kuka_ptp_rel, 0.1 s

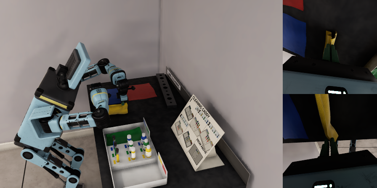R joints 130 12 -82 117 -79 79 -86, 336 67 107, -6 27 -96, 20 -94 -28, 6. L joints 140 17 -101 87 -75 102 -101, 517 104 107, -6 27 -96, 19 -94 -28, 2. Torso joints 341. Base. Camera 595 -1563 1216, 3 85 -53, 100 -5 -2

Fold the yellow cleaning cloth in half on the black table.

R: PTP_REL {A1 -0.71, A2 1.50, A3 -0.40, A4 1.14, A5 -0.62, A6 -0.18, A7 -0.48}
R: GRIP(4.2)
L: PTP_REL {A1 -0.66, A2 -1.35, A3 -0.08, A4 -1.23, A5 -0.32, A6 -0.34, A7 0.14}
L: GRIP(3.0)
